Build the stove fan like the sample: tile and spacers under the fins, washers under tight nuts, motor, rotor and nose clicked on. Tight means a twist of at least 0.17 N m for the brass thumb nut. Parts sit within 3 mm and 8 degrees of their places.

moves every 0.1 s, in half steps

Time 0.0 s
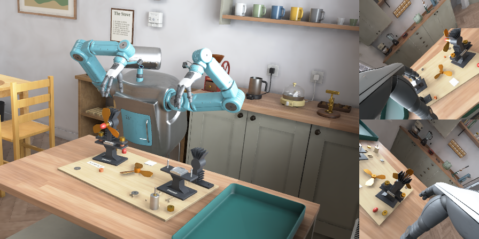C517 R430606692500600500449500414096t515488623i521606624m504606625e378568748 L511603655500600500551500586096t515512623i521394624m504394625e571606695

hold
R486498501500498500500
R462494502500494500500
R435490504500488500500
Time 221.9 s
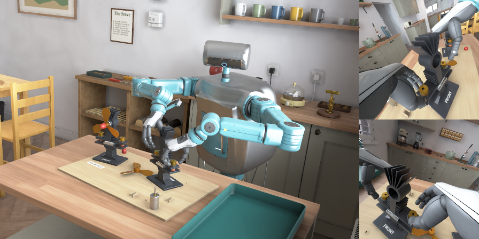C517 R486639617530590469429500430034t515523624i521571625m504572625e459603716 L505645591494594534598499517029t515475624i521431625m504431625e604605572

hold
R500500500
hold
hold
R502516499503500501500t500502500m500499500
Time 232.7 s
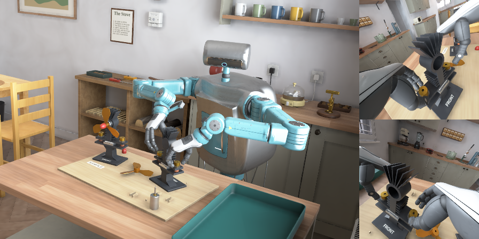C517 R490641614530591470429500429033t515523624i521570625m504571625e461604712 L508645590490594533595500531029t515475624i521432625m504431625e609605573

R506534493502500499500t500503500i500498500m500498500
R505524496t500499500i500501500m500501500
R502512499
Rm500501500
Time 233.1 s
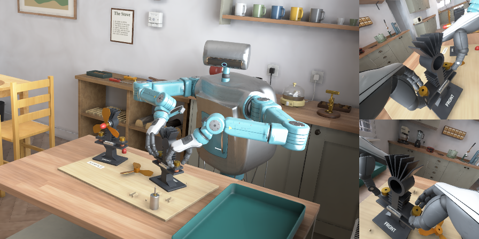C517 R490645613530591471429501429032t515524624i521570625m504571625e462606711 L508645590490594533595500531029t515475624i521432625m504431625e609605573

R500502500
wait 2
Rt500505500i500496500m500494500 Lt500496500i500504500m500505500
Rt500510500i500490500m500490500
Rt500504500i500498500m500499500 Lt500496500i500505500m500505500
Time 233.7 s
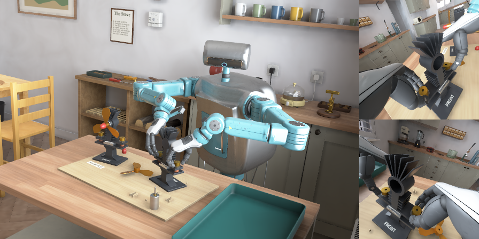C517 R490645613530591471429500430024t515528624i521566625m504568626e462606711 L508645590490594533595500531023t515473624i521434625m504435625e609605573

Rt501507498i500497499m500498498 Lt500496500i500505500m500505500
Rt502513495i500494497m500496497 Lt500498500i500501500m500501500
Rt502514495i500492497m500494497 Lt501491498i500506498m500502499
Rt501515495i500491497m500491497 Lt501484495i500510496m500503498
Rt501515496 Lt502482494i500511496m500504498
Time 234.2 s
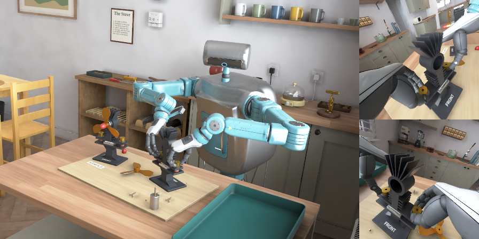C517 R490645613530591471429500429020t515531623i521564624m504569625e462606711 L508645590490594533595499531016t515469624i521437625m504440624e609605573

Ri499492498 Lt502482494i499513496m500505498
hold
R497500497500496500500 L500498500500496500500m500503499
R493500492500490500500 L499498498500490500500
R489500489500488500500 L501500497500486500500
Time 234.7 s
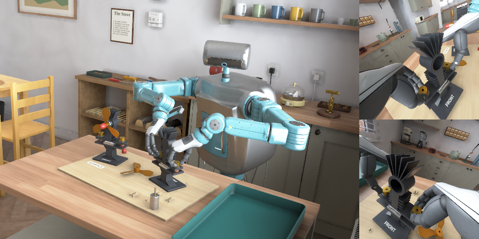C517 R490645612531591472432500426020t515531624i521563624m504568625e462606711 L508645590488594532594500535015t514469624i521437625m504441624e609605573

R487500488500486500500 L501500497500486500500t502489497i500510497m501501500
R488500485500486500500 L502500499500486500500
R488500485500486500500 L502500499500486500500
R488500485500484500500 L502500499500484500500t502489497
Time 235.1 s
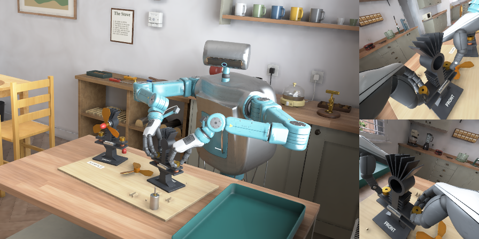C517 R487645610534591476441500420020t515530624i521563624m504568625e462607711 L508645589485594531589500545016t515469624i522437625m504440624e610605573

R488500485500484500500 L502500499500484500500
R488500485499486498500 L500498500500486500500t503487497i499511497m500502499
R490500487499486498500 L500498500500486500500
R492500490500488500500t501508498i500496499m500496499 L500500500500488500500t501494498i499506498m500501499
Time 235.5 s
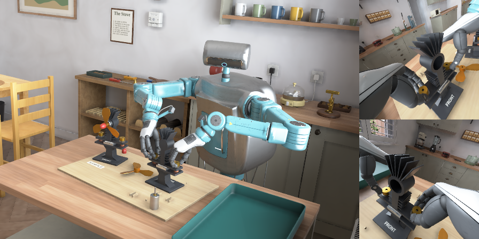C517 R485645607537591479450501413020t515530624i521563624m504568625e463608710 L508645589482594529584500555016t515469624i522436626m504440624e610605573

Rt500501500i500501500m500499500 L500500500t500500499i500500499m501500500
R499500496t500499500m500501500 Lt500501500i500499500m500499500
Rt500499500i500502500m500503500 Lt500501500i500499500m500498500
Rm500502500 Lt500502500i500498500m500498500
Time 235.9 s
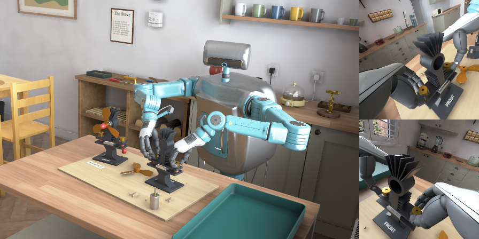C517 R485645607537591480451501413025t515527624i521565624m504569625e463608709 L508645589481594528583500556020t515471624i522434626m505438624e609605573

Ri500501500m501500500 Lt500503500i500498500m500497500
Rm500499500 Lt500503500i500497500m500497500
Lm500495501
Rt500501499
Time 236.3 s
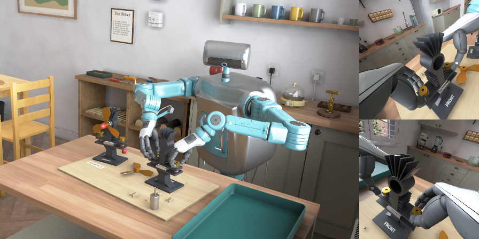C517 R485645607537591480451501413025t515527624i521565624m504569625e463608709 L508645589481594528583500556027t515474624i522431626m505434625e609605573

hold
Lt500501500m499498500
Rt500502500
hold
hold
R500500500
hold
Rt501502499
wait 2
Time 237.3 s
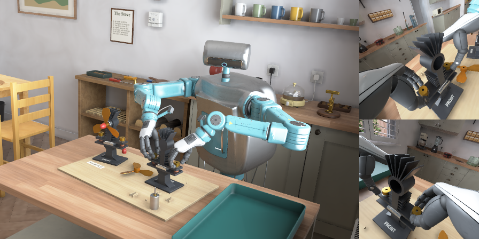C517 R485645607537591480451501413024t515528623i521565624m504569625e463608709 L508645589481594528583500556029t515475624i522431626m504431625e609605573

R500500500 L501502502499468498500e490492497
R501498502500502500500 L501500504500434500500
Rt500502500 L500498506501418502500
R499500503498502501500t500498501i500501501m500497500 L500498506501420502500t501498501i499504500m500502500
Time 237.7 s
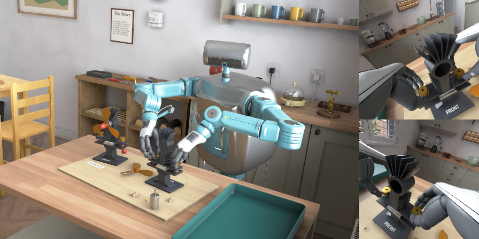C517 R485645607536591479450500413024t515528623i521565624m504569625e463607709 L508645589471594518551499586029t515475624i522431626m504431625e604604572

Rt500496501i500499501m500495500 L499498503500448500500t501493501i499506500m500505500
Ri500498501m500495500 Lt500496500i500506500
R502500499i500496500m500495500 Li500506500m500505500
Ri500495500m500495500 L500502500t500500499i500502499m500505500
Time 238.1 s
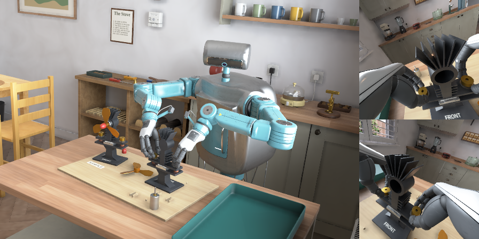C517 R485645607536591479450500414023t515525624i521564626m504563625e463608710 L508645589468594513537500593021t515472625i521437626m504437625e597604572

R500502500502502499500t500506499i500496499m500499499 L500504500t500498499i500502499m501500500
R503504501502506499500t502518495i500490496m501496497e500494500 L501504502500504500500t501486496i500508497m501502498
R503506503500524500500t503528491i499483493m501493496e499490498 L500506500500524500500t503475492i499516495m500505497
R503506503500546500500t503527490i499482492m500491496 L499506498500548500500t503469488i499521492m500508497
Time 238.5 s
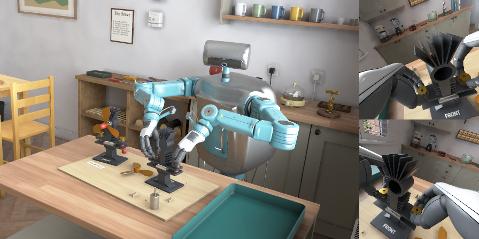C517 R485645607534591475440500420016t515530623i521562625m504562624e463606710 L508646590470594516547500588016t516469624i521437625m504440623e599605572

R503506503500558500500i499481493m500490497 L499504496500560500500
R501506504500562500500 L499504496500562500500i498523491m500505498
R500506504502562499500i500483493 L499504496500560500500e536494505
R500506504502562499500m500489496 L499504496500560500500t499472489
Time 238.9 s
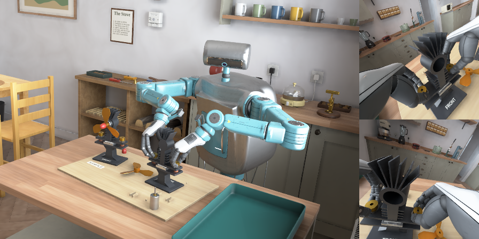C517 R485645607520591463412500452014t513531623i522558624m504563625e466605705 L508646590479594527580500560014t520468624i519437626m503442622e608604573

R500506504502562499500 L499504496500560500500
R500506504502558499500t507525490i498487494m500488495e536496454 L499504498500558500500t495473488i501524490m501502499
R499506503502540499500 L499502498500538500500
Lt491473489i501525490m501500501
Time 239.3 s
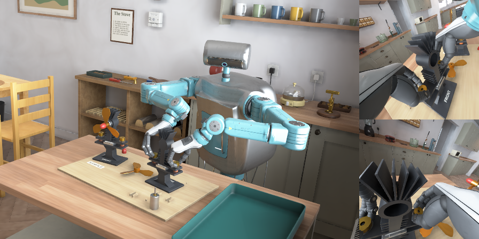C517 R486645607507591458402500482014t512531623i522557624m504563625e472604696 L507646589489594532595500533012t524467624i520436626m504444621e609604573

Rt509526490i498488495 Lt489474489
Rt507520493i499491496m500491496 Lt492480493i499519493
R496502501t502507498i500497499m500497499 L503498501t497493498i497506498m500501500
R496498501t499500500i501500500m500501500 L503494501t502500500i498499500m500501499
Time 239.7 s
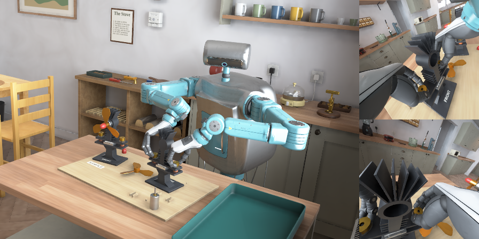C517 R485645607507591459402500483016t512530623i522558624m504563624e473604696 L508646589489594532595500532014t523467624i522435626m503442622e609604573

Rt499499500i500501500m500502501 Lt502501500i499499500m500500499
R498498501500500500500t499499500i500502500m500502501 Lt501502499i499499499m500499499
Rt500499500i500502500m500503500 Lt500502499i499499499m500498499
Rt500498500i500504500m500504500 Lt498506500i499496499m500494500
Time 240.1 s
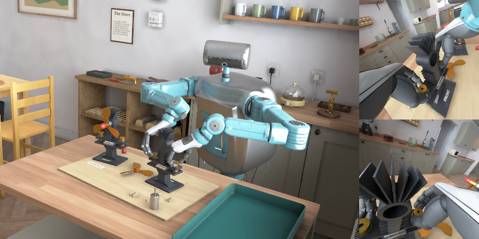C517 R485645607507591459402500483021t512527624i522560624m504566625e472604696 L508646589489594532595500532019t524470623i521432626m503440622e609604573

Rt500498499i500503500m500502500 Lt495506501i500497500m501491502
Rm500501500 Lt494504501i500499500m501490503
Rt501499500i500503500 Lt494502501i500501500m501495503
Rt502500501i500504501m500501500 Lt496501500m500499501
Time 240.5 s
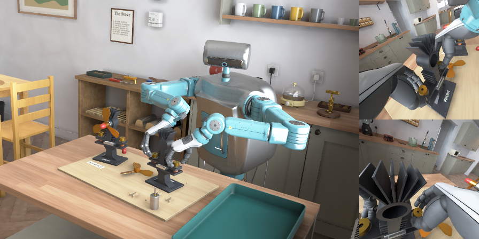C517 R485645607507591459402500483026t512525623i522564624m504568625e472604696 L508645589489594532595500532030t517475625i521430626m504430625e609604573

Rt503500501i500505501
R501500502500482500500 L501502502501482497500m500501500
R499500503500450500500 L501502502501450497500t499500500
R495500504500424500500e452504564 L500500504499424498500
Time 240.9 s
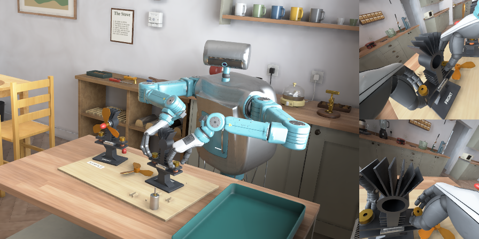C517 R485645607516591462408500461028t514525624i522568625m504568625e469605700 L508645589483594529585499552030t516475624i521431626m504431625e609604573

R495500504499414498500i499501500 L500500506500414500500e466518496
R496502501499412498500e467498552 L500500504501412502500
R497500499497422499500t501503500i500497500m500497500 L499500503501420502500t500497500i500504500m500504500
R499498498497454499500t501508501i500491501m500497501 L498498501498452501500t500495500i500506500m500505500
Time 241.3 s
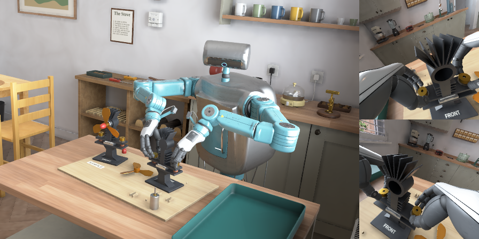C517 R485645608535591476444500417025t515527624i521567625m504567625e462605710 L507645590469594515543499590026t515474624i521433626m504433625e600606572

Rt500508501i500494501m500496501 Li500506500m500505500
R500500500500498500500t500504500i500498500m500495500 Lt500501500i500506500m500505500
Ri500495498m500499499 Lt500499500i500501500m500501500
R500504500t502514495i499488496m500496497 L500504500t500489497i500506498m500502499
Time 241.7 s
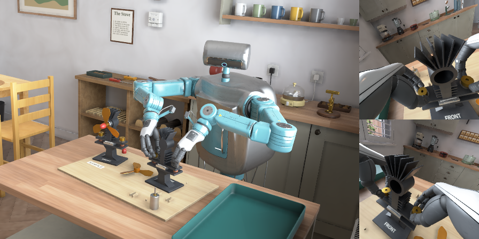C517 R485645608536590477446500416018t515530625i521563626m504565625e462605711 L507645590469594514541500591021t515473625i521438626m504438625e597607572

R501506502500508500500t503525491i499481494m500492497 L500506500502508499500t501483495i500508497m500503498
R501506502500530500500t504531487i499478491m500490496 L500506500502530499500t501485496
R501506504500550500500e508488486 L500506496500550500500t501485496i500509497
R501506504502560499500m501490496 L499506496500560500500t500482495i499512496m500504499
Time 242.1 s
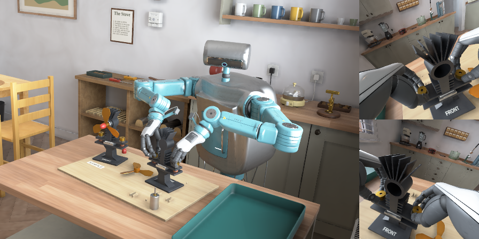C517 R486645608529590469428500431014t513533624i524560625m504564624e462604710 L507646590473594521561499579017t517470624i521437625m504439624e602607572

R501506502502562499500i496480492 L499504496500562500500t499479493i499514495m500504499
R501506502500562500500t508528488m501489496 L497504499500562500500t499477492i499517494m500504499
R499506503500562500500 L496504500500560500500t499475490i499519492m500504498
R499508503502562499500t513527489m500486495e538494449 L496504501502562499500t498473489i499522491
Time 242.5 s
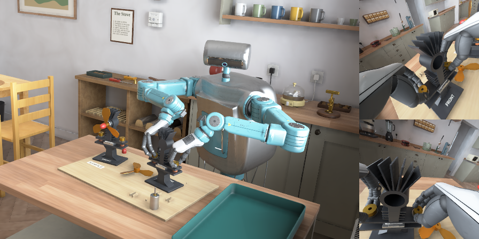C517 R486645608515590459406500467010t507535622i523553624m505567626e467603702 L507646589485594530588499547014t519468624i519436625m504442623e608606573

R496508501502556499500t515526489i496485493m500484494 L496504501503556501500t497474489
R496514501503536501500t517526489i497491496m500484493 L499504503503534501500
Rt510524490i498495498 Lt496475489m501502499
Rt499519492i499492497m501488496 L501504502499504498500
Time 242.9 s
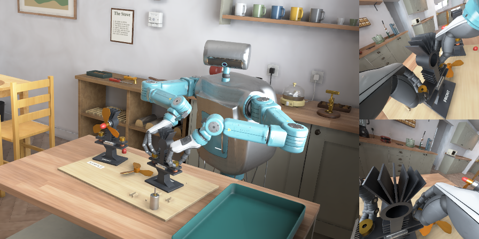C517 R486644607506590456401499486002t519541621i521550622m504565626e473602696 L507646590490594533596500528014t519468624i518436625m504441623e607607573

R496516506t499518493i499493497m501489496 L501502502t497483494i501516495m500502499
R496512506t498508497i499500500m501493497 L501500502t500496499i500504499m500501500
R496510506t497493501i500512502m500499498 L501496502t501501500i500499500m499500500
Rt496485502i500519503m500503499 Lt501501500i500499500m500499500
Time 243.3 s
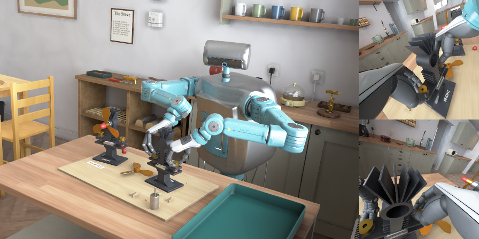C517 R486644608506590457401500486006t518539622i521552621m504567625e473602696 L507645590491594533596500528018t519469624i518433626m503440624e607607573

Rt496484503i500520504 Lt500502500i500499500m500499500
Rt497485503i500521505m500502500 Lt500503500i499499500m500498500
Rt499495501i500521505 Lt500504500i499497500m500496500
Ri499521504m500499500 Li499497499m500496499
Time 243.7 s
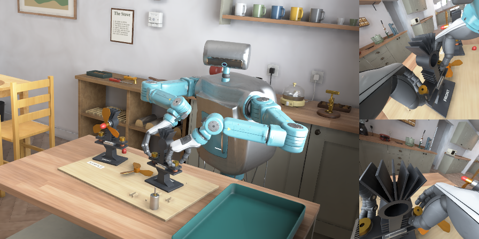C517 R485645608505590458401500487034t515523625i521574626m504570625e473602696 L507645590491594533596499528024t519473624i518431626m504437624e607607573

Rt500502500i500502500 Lt499503500i501499499m500496500
Rt500501500i500494499m500499500 Lt498502500i502501500m500496501
Ri500492499 L500500500500498500500t497501501i503501501
Lm501498501
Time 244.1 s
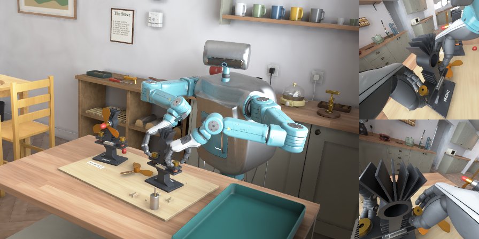C517 R485645608505591458401500487030t515524625i521570625m504569625e473602696 L507645590491594533596499528029t517475624i520431626m504433624e607606573

Ri500498500 Lt498500500i501501500
Rt500499500i500501500m500501500 Lt499501500i501500500m500498501
Lt499502500i500499500m500497501
Rm500501500
R499486503m500501500 L501488497m500499500
R498470507 L502468493
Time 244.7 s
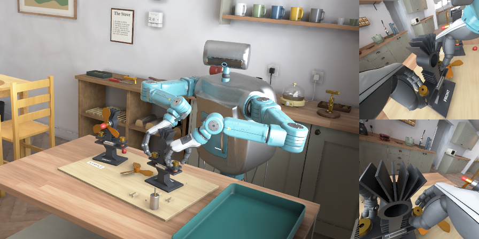C517 R485644608505591458401500487032t515523625i521570625m504570625e473602696 L507644590491594533596499528032t515476625i521430626m504430625e607606573

R497462510502494499500 L516454487
R495466510503486503500 L534452482
R485466517507476506500 L545456478
R474460527507470508500 L543458479
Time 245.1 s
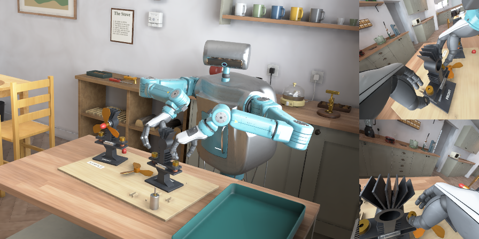C517 R484637611507592461403498478032t515523625i521570625m504571625e470598700 L513635586490594533596500528032t515477625i521430626m504430625e612604573

R462458539509466507500e460466563 L536466482
R450456548510464509500 L526474485
R443456552510462509500 L516484492
R438456556508462510500
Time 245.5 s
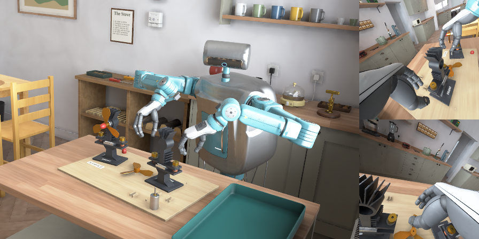C517 R474628621510595469412494453032t515523625i521570625m504571625e461592714 L519629583491594533596500528032t515477625i521430626m504430625e617602575

R439456558508462510500
R440458556510464509500
R444458554510464509500
R445456552508462510500
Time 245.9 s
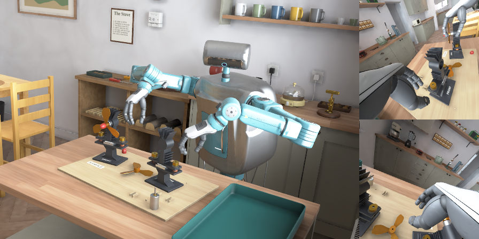C517 R462619633511597478428493431032t515523625i521570625m504571625e456590730 L519629583491594533596499528032t515477625i521430626m504430625e617602575

R447456551508462510500e493484554
R448456548510462509500
R450456548510462509500
R452456547508462510500
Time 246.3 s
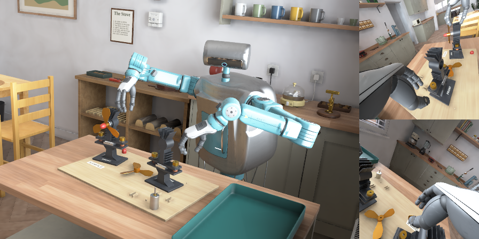C517 R451609643509599487450493414032t515523625i521570625m504571625e455588740 L519629583491594533596499528032t515477625i521430626m504430625e617602575

R453456549508462510500
R453456549508462510500
R452458547508464510500
R454460546508464510500
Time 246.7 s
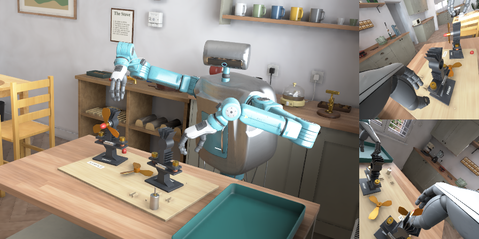C517 R441600654505600494475495403032t515523625i521570625m504571625e455586743 L519629583491594533596499528032t515477625i521430626m504430625e617602575

R460464539507468508500
R468468534507474506500
R475476525506480504500
R481482518504484505500
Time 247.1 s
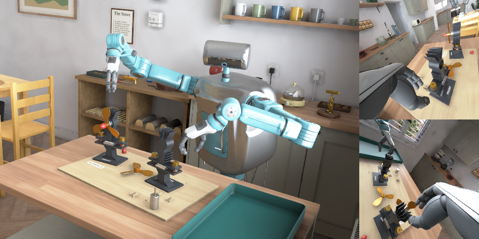C517 R433593661502600499494499400032t515523625i521570625m504571625e456583741 L519629583491594533596499528032t515477625i521430626m504430625e617602575

R489490511501490504500
R496496506
hold
hold
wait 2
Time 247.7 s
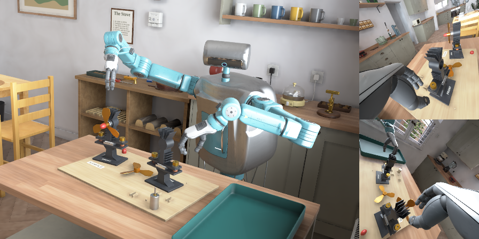C517 R432592663500600499499499400032t515523625i521570625m504571625e456582740 L519629583491594533596499528032t515477625i521430626m504430625e617602575

hold
R497500499
hold
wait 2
B500500502
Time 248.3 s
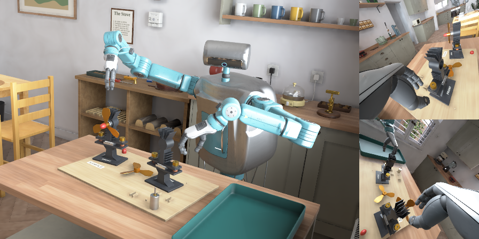C517 R432592662500600499499499400032t515523625i521570625m504571625e456582740 L519629583491594533596499528032t515477625i521430626m504430625e617602575

B501500508
B502500519
B503501532
B504502544
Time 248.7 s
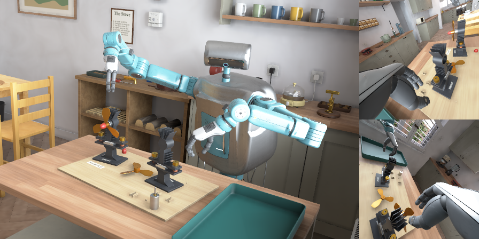C517 R435592651500600499506499400032t515523625i521570625m504571625e454582733 L528629578488594532594499535032t515477625i521430626m504430625e624602576

B505502554
B505501562
B506502569
B506502573
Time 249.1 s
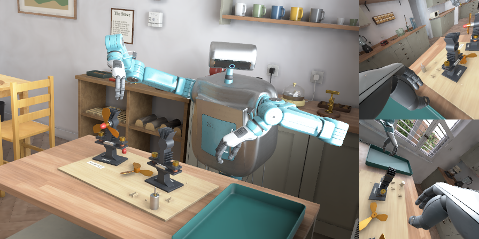C517 R448592621501600500525499403032t515523625i521570625m504571625e451582706 L553629568482594529585500553032t515477625i521430626m504430625e647602584

B507502575
B507502576
B506502574
R500500500 B506502570
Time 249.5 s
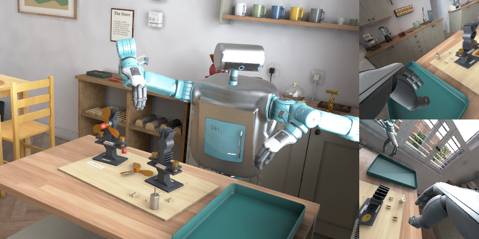C517 R471592590500600500547500412032t515523625i521570625m504571625e454582674 L585629562476594525570499571032t515477625i521430626m504430625e673602600

B506502564
L500500500 B505502556
B504502546
R501500502500500500500 B503501535
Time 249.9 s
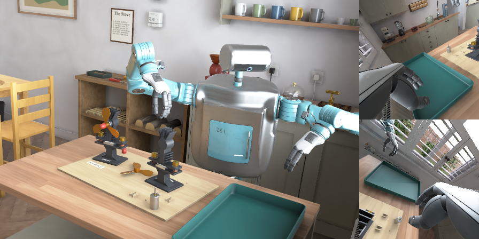C517 R491592571500600500561500420032t515523625i521570625m504571625e461582650 L608629563472594520558500581032t515477625i521430626m504430625e690602615

B502500523
R498500501 B501500511
hold
hold
